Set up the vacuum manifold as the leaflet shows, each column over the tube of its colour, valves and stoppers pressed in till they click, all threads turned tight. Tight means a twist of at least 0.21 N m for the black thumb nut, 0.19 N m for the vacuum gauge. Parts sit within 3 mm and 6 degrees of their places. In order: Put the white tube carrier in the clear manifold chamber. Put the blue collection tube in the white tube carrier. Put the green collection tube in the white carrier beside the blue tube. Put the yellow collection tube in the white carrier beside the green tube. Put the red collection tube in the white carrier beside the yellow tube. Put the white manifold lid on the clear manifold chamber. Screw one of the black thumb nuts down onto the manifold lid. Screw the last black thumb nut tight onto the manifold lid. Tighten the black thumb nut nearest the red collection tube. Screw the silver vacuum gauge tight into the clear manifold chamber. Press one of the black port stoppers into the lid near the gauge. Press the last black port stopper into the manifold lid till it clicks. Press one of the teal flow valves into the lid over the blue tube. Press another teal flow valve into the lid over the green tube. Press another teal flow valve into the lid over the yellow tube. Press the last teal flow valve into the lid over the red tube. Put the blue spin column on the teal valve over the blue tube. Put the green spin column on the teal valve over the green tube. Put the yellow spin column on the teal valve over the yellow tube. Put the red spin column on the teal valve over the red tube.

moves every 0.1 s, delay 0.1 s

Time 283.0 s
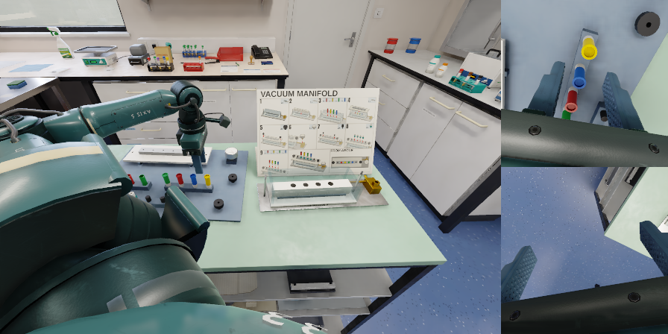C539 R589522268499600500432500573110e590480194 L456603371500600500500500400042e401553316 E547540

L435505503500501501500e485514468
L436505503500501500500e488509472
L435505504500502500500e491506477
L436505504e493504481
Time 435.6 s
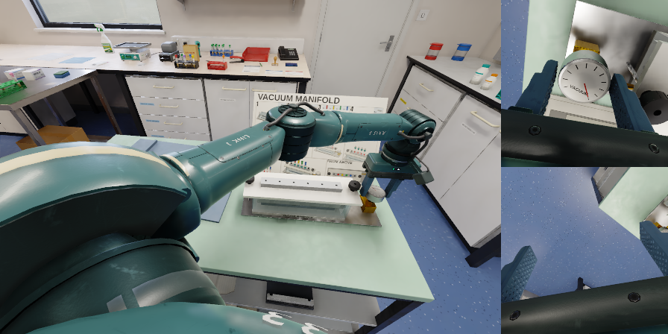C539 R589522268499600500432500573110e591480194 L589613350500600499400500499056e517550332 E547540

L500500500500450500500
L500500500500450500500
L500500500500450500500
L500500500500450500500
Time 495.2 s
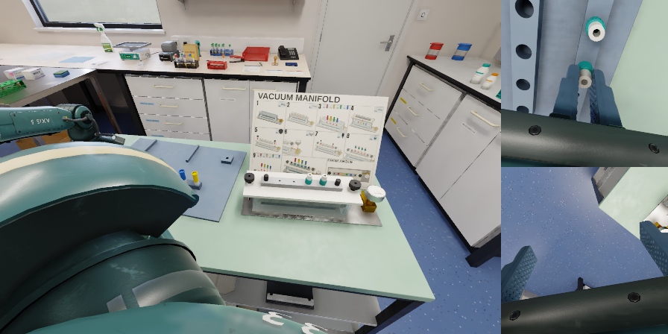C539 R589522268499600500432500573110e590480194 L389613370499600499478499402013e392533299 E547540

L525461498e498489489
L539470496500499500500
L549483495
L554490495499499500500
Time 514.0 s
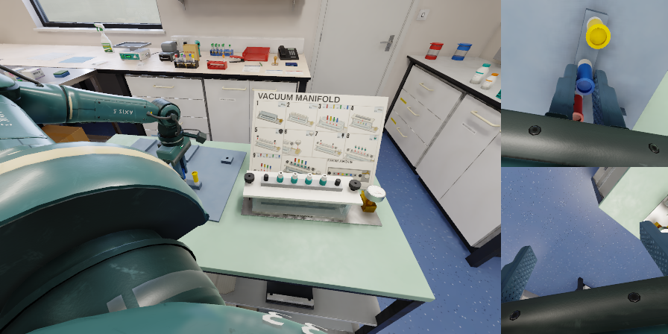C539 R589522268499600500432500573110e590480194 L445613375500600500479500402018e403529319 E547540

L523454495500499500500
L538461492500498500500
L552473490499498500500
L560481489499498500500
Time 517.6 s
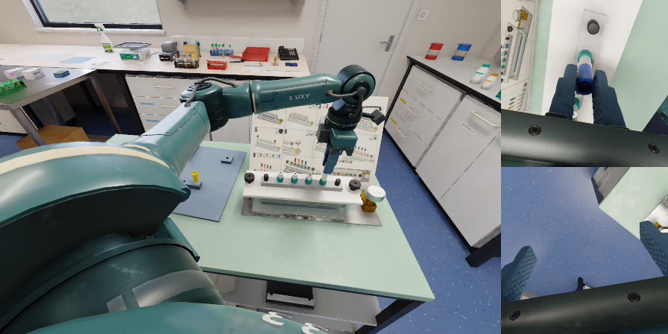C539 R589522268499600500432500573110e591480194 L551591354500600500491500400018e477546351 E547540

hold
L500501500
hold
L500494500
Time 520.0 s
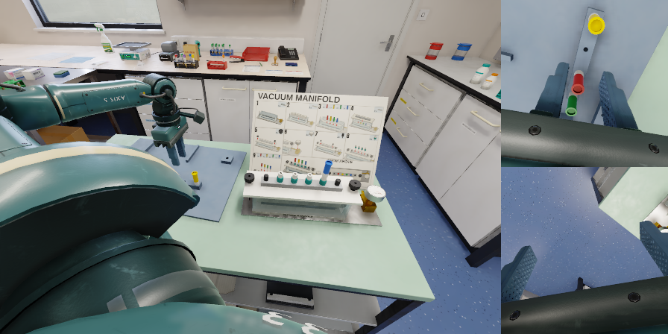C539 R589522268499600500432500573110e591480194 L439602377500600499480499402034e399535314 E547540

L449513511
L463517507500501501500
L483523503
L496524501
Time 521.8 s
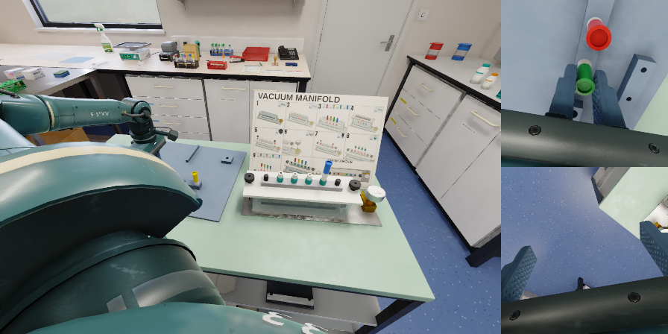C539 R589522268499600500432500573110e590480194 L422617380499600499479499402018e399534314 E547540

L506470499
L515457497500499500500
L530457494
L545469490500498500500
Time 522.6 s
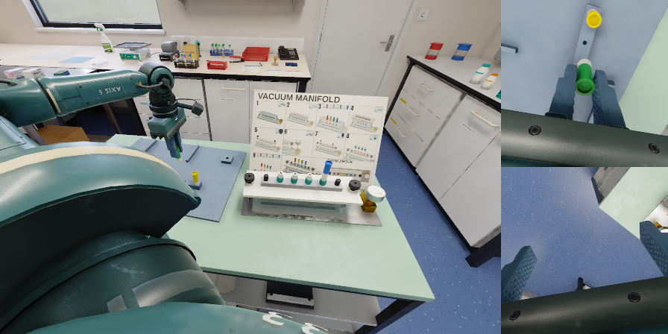C539 R589522268499600500432500573110e590480194 L452593374499600500482499402018e403536320 E547540

L561491487
L562490487500498499500
L562490487500498500500
L561490488500498500500
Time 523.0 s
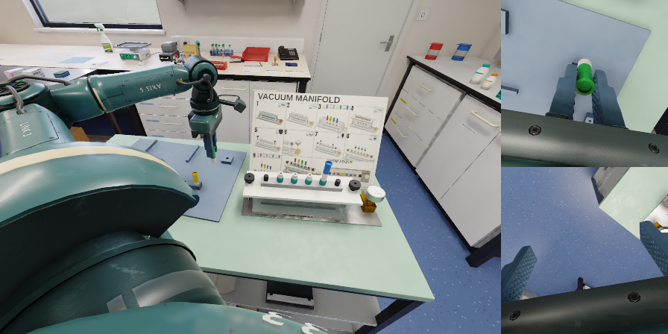C539 R589522268499600500432500573110e591480194 L476589369499600500485500401017e412539331 E547540

L561490488
L561490487500498499500
L562491487
L562495487500499500500e557503520
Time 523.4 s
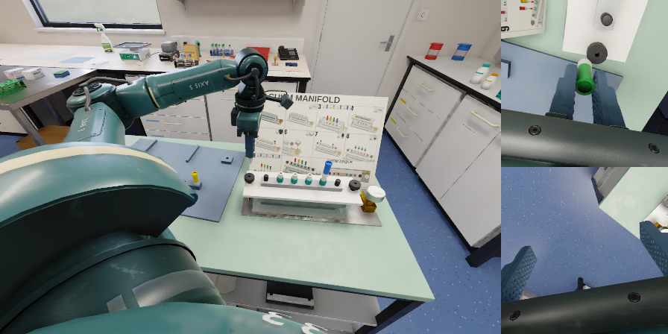C539 R589522268499600500432500573110e591480194 L507584362500600500488500401017e439546347 E547540

L562498487500498500500
L559499488
L550500489500499499500
L536500492
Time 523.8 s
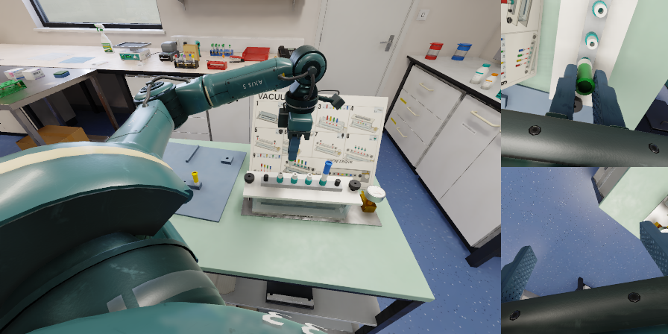C539 R589522268499600500432500573110e590480194 L533583357499600499490499400017e463546352 E547540

L521500496501499499500
L508500499
L501501500500500500500
hold
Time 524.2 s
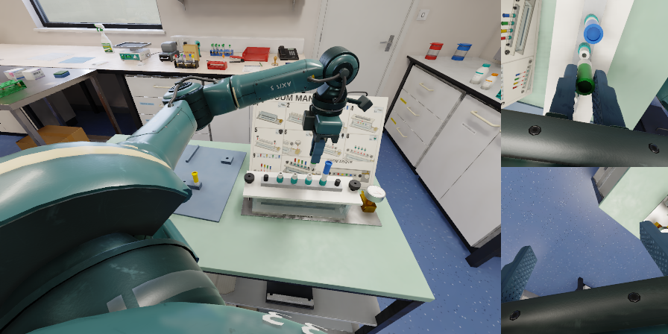C539 R589522268499600500432500573110e590480194 L541583355500600500491500400017e468546352 E547540

hold
hold
L499504500
L499509501
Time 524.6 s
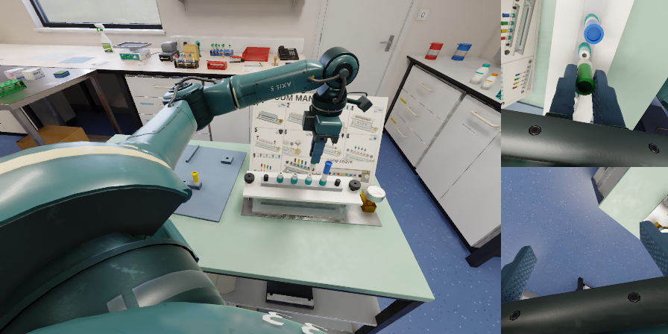C539 R589522268499600500432500573110e590480194 L541584355500600500491500400017e468546352 E547540

L500511501
L500510500
L500509500
L500508500
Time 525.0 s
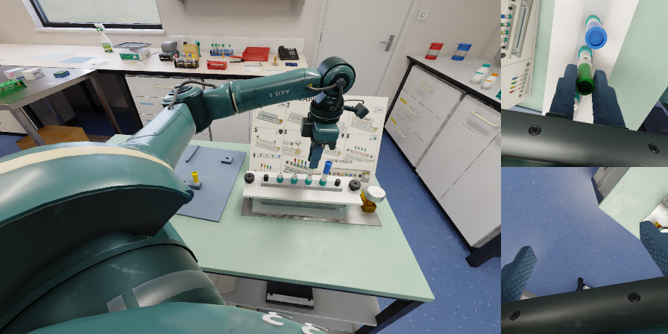C539 R589522268499600500432500573110e591480194 L541588355500600500491500400017e468548352 E547540

L500508500
L500508500
hold
L500501500
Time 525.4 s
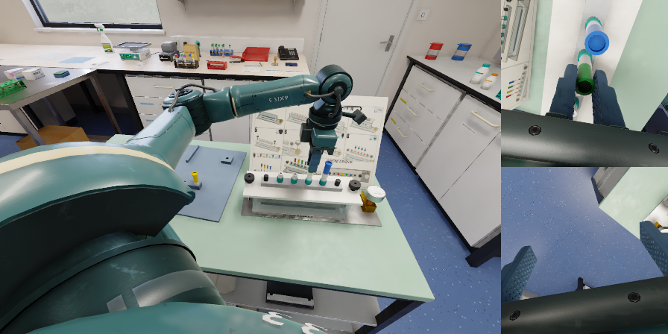C539 R589522268499600500432500573110e591480194 L541592355500600500491500400017e467550352 E547540

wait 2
L500501500500500500517
hold
L500500500
hold
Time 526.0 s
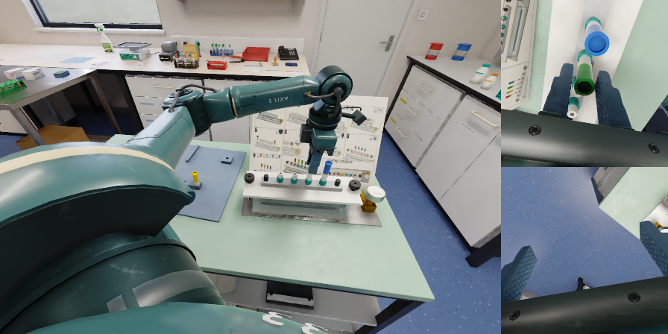C539 R589522268499600500432500573110e591480194 L541592355500600500491500400030e467550352 E547540

L500494500
L500483500
L492477502
L476477505500501500500
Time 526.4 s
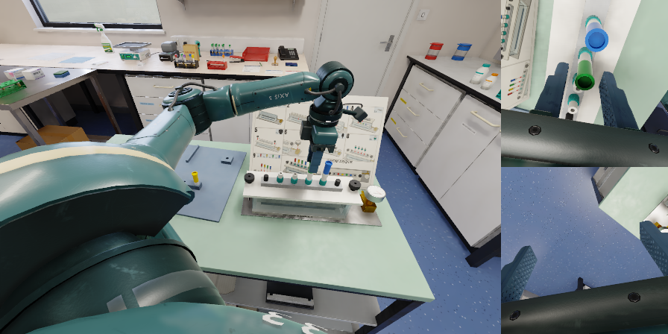C539 R589522268499600500432500573110e591480194 L541588355500600500491500400034e468548352 E547540

L461487508500502500500
L452502510500502500500
L450513510499502500500
L449516510499502500500
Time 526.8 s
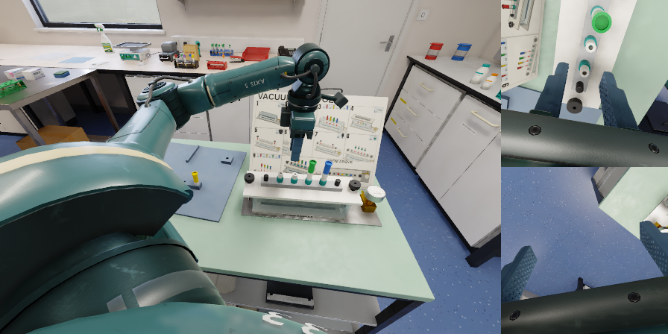C539 R589522268499600500432500573110e591480194 L523584359500600500488500401034e448546350 E547540

L450517510500502500500
L450516510500502501500
L450516511500502501500
L450516510500502500500
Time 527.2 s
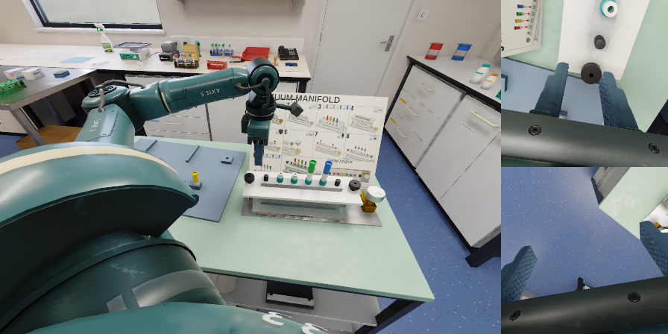C539 R589522268499600500432500573110e591480194 L503590363500600500486500401034e431545344 E547540

L450516510500502500500
L450516510500502500500
L450515510500502500500
L450515511500502500500e474490475
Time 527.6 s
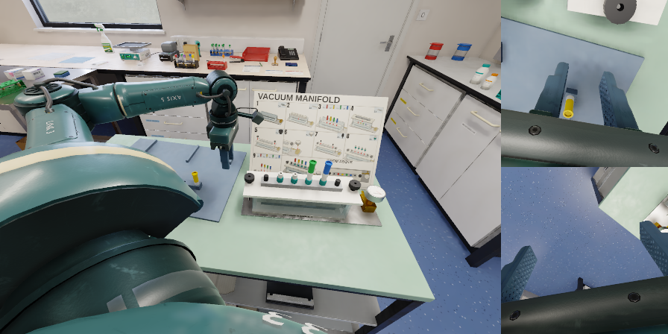C539 R589522268499600500432500573110e591480194 L481598368500600500483500402034e414540333 E547540

L452516510500502501500
L454517510500502501500
L466520507
L483525503
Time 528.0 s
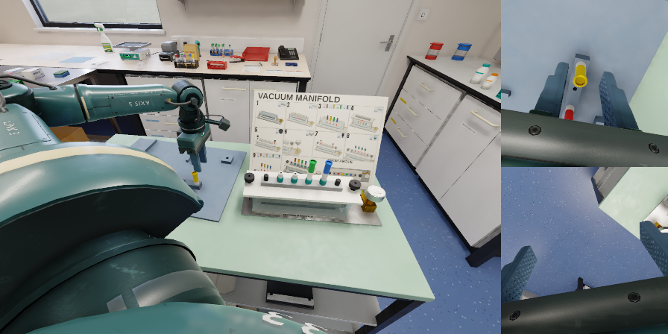C539 R589522268499600500432500573110e591480194 L458606373499600500479500402034e404535322 E547540

L496525501500500500500
L500523500
L500516500
L500507500
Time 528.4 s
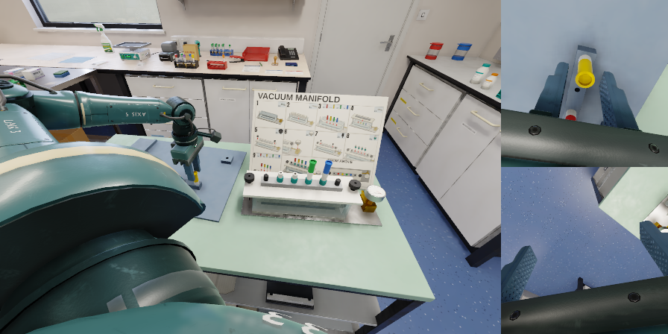C539 R589522268499600500432500573110e590480194 L455615373500600500479499402034e405535323 E547540

hold
hold
L501500500500500500466
hold
hold
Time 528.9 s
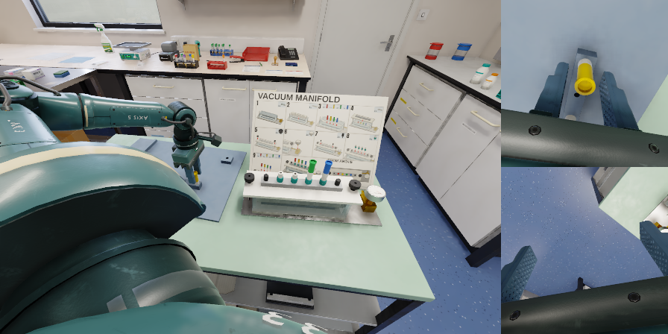C539 R589522268499600500432500573110e590480194 L455617373499600500479500402034e405536323 E547540

hold
hold
hold
L500494500
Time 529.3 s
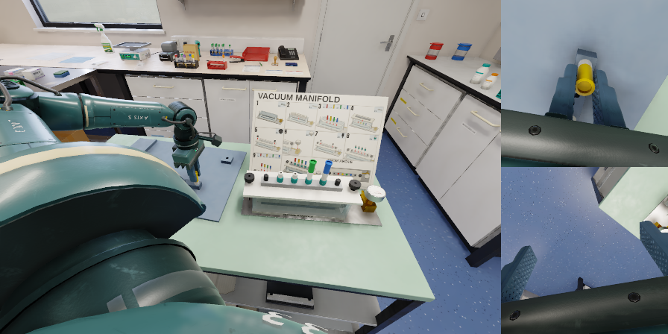C539 R589522268499600500432500573110e590480194 L456617373499600500479500402018e405536323 E547540

L500484500
L508475498
L523471494500499500500
L535469492500498500500
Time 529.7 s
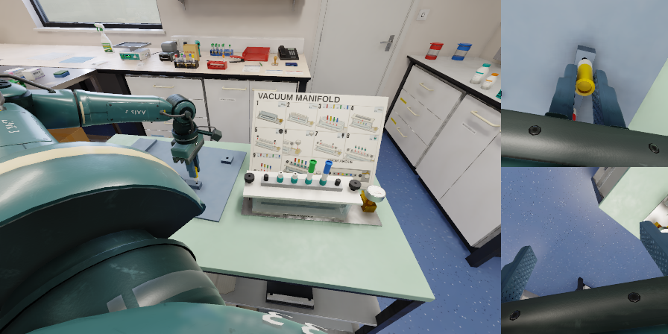C539 R589522268499600500432500573110e591480194 L458609372500600500479500402018e405535323 E547540

L541471492499498500500
L543473491499498500500
L543474490500498500500
L543474490500498500500
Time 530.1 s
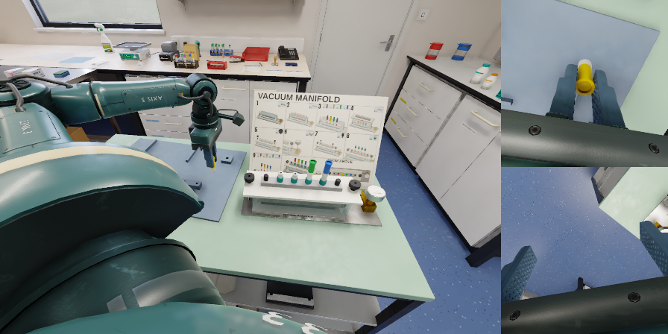C539 R589522268499600500432500573110e590480194 L474597369500600499482499402017e410538329 E547540

L545477491500498500500
L547481490500498500500
L548486490500498500500e538507524
L550489489500498500500e542505522
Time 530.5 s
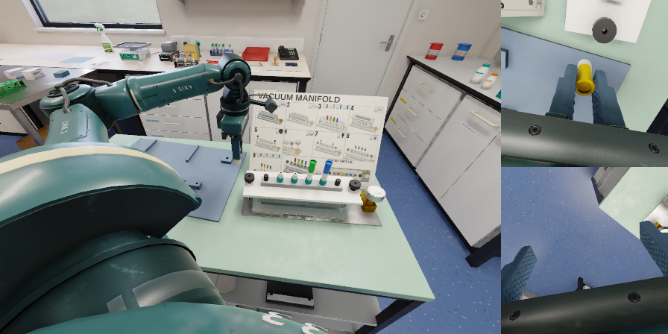C539 R589522268499600500432500573110e590480194 L494587364499600500485499401017e424544340 E547540

L550491489500498500500e546504520
L550494489500498500500e545504516
L550497489500498499500
L543499491500498499500
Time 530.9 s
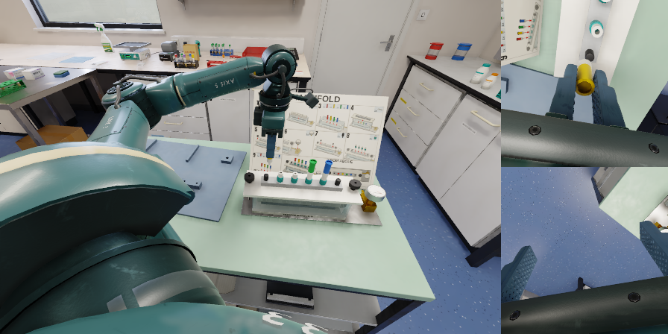C539 R589522268499600500432500573110e590480194 L519583359499600499489499401017e449546350 E547540

L533500493
L519500496500499500500
L508500498
hold
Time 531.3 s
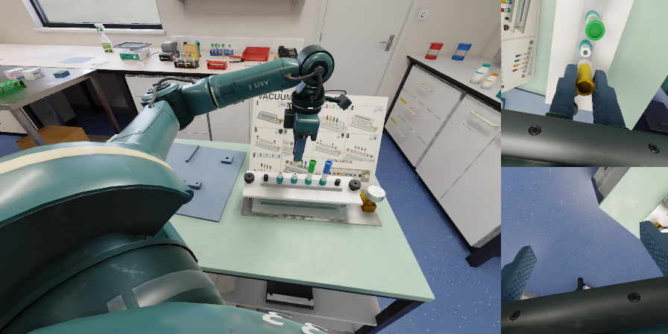C539 R589522268499600500432500573110e590480194 L531583356499600499491499400017e458546352 E547540

hold
hold
hold
L499506500
L499511500
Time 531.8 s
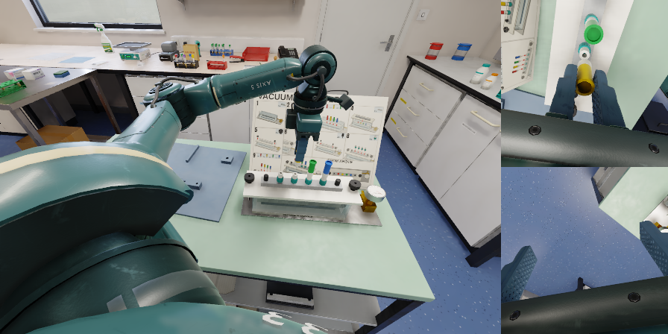C539 R589522268499600500432500573110e590480194 L532583356499600499491499400017e459546352 E547540

L499512500
L500511500
L500509500
L500508500
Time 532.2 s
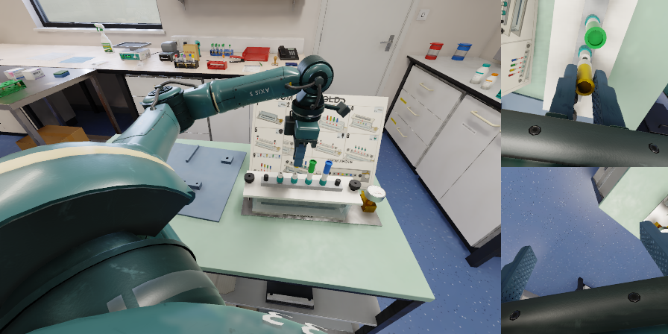C539 R589522268499600500432500573110e590480194 L531588356499600499491499400017e458548351 E547540

L500508500
L500508500
hold
hold
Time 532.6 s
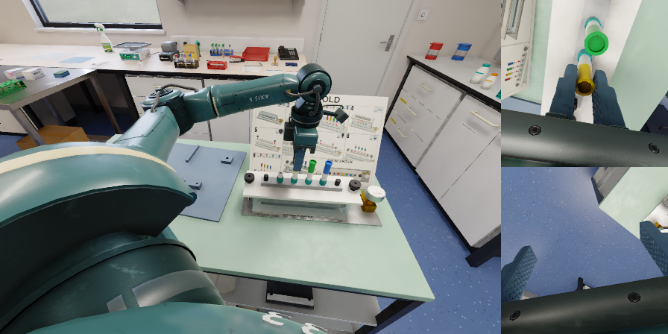C539 R589522268499600500432500573110e590480194 L531591356500600499491499400017e458550351 E547540

hold
L500502500500500500517
hold
hold
hold
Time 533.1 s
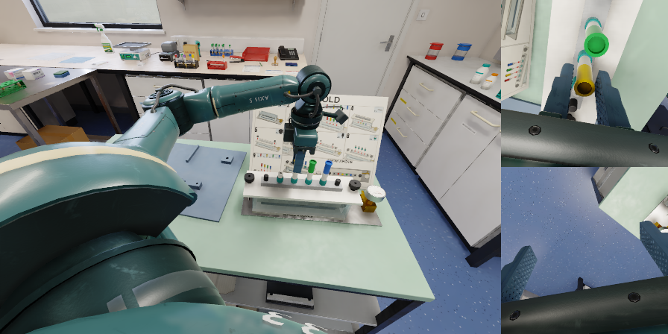C539 R589522268499600500432500573110e590480194 L531592356500600499491499400029e457550351 E547540

hold
hold
L500494500
L500483500
L491476502
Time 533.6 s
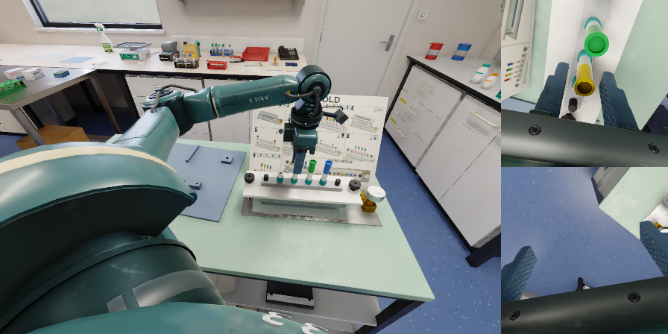C539 R589522268499600500432500573110e590480194 L531590356499600499491499400034e458549351 E547540

L475476506500501500500
L461486509500502500500
L453500510
L450511511500502500500
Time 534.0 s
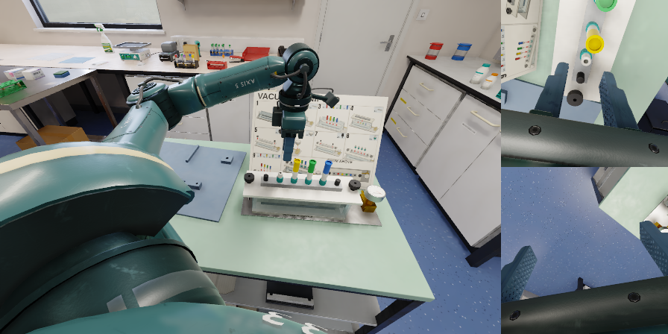C539 R589522268499600500432500573110e590480194 L519582359500600500489500401034e444546349 E547540

L449514511
L449514511500502500500
L450514511500502500500
L450514511
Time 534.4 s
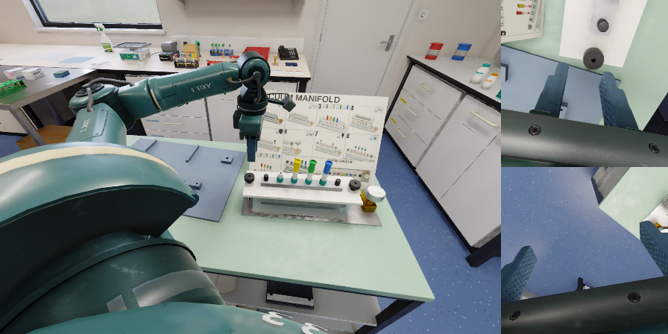C539 R589522268499600500432500573110e591480194 L496588364500600500486500401034e423543339 E547540

L449514511500502501500
L450514511
L450514511500502500500
L450514511e476490474
